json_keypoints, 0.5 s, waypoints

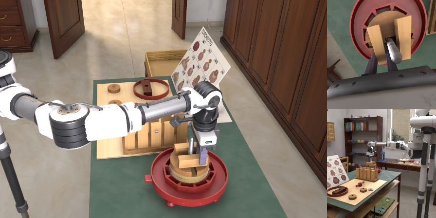R 848 -116 145, 1 0 -100, -11 99 0, 23. Base. Camera 679 -900 858, 5 83 -56, 100 -5 2
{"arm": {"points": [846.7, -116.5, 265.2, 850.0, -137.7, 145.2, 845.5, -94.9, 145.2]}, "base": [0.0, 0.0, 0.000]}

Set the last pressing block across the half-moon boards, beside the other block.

{"arm": {"points": [846.1, -115.8, 264.3, 850.7, -144.3, 144.5, 844.8, -88.5, 144.1]}}
